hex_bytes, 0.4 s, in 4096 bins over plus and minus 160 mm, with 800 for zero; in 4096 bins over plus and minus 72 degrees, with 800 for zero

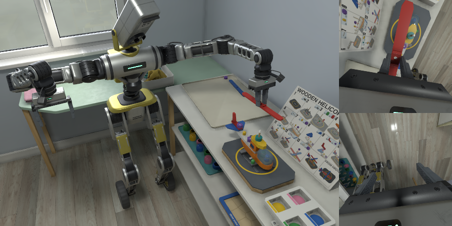R -470 578 830, 0 100 0, -91 0 -41, 110. L 386 638 986, 7 99 -15, -91 0 -42, 25. Base. Camera 917, -2 57 82, 100 4 0

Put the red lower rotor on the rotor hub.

800800800800800800000A80A1AA537EC7F587FFF9800800800
